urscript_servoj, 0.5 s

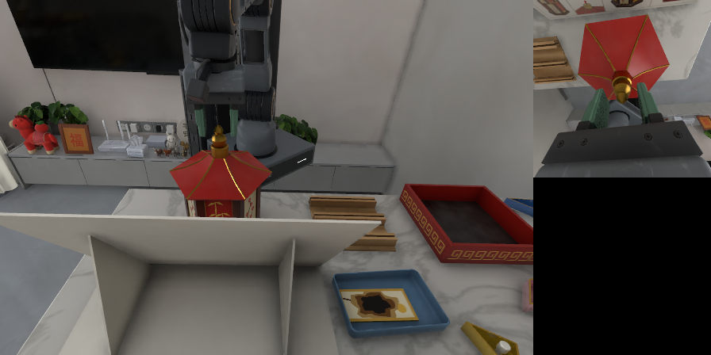R joints 50 9 90 0 81 165, 335 -322 254, 0 0 -100, -57 -82 0, 45. Torso joints 352. Base. Camera 744 -574 462, -61 56 -56, 66 75 4
servoj([0.8647, 0.1577, 1.5719, 0.0029, 1.4100, 2.8859])
rq_move(134)
set_torso([0.352])
set_base([0.000, 0.000, 0.0000])

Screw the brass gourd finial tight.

servoj([0.8681, -0.0668, 1.6413, 0.0133, 1.1198, 2.8797])
rq_move(6)
set_base([0.000, 0.000, 0.0002])
